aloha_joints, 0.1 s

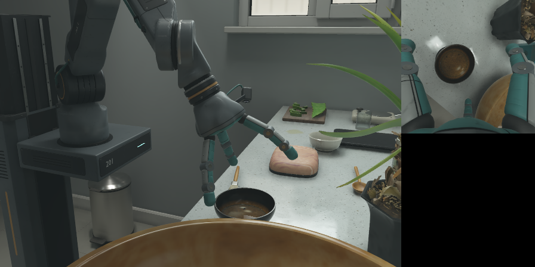R joints 32 36 92 28 37 -14, 642 -263 989, 52 6 -85, 50 -83 24, 142, tips 0 -100 137, 71 41 147, -87 50 137. Torso joints 508. Camera 788 -844 1237, -36 89 -29, 93 38 0
[0.551, 0.631, 1.605, 0.486, 0.646, -0.252, 1.00, 0.000, -0.100, 0.137, 0.071, 0.041, 0.147, -0.087, 0.050, 0.137, 0.508]

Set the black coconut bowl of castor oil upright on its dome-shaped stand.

[0.568, 0.544, 1.602, 0.357, 0.744, -0.186, 1.00, 0.000, -0.099, 0.137, 0.071, 0.041, 0.147, -0.087, 0.050, 0.136, 0.508]
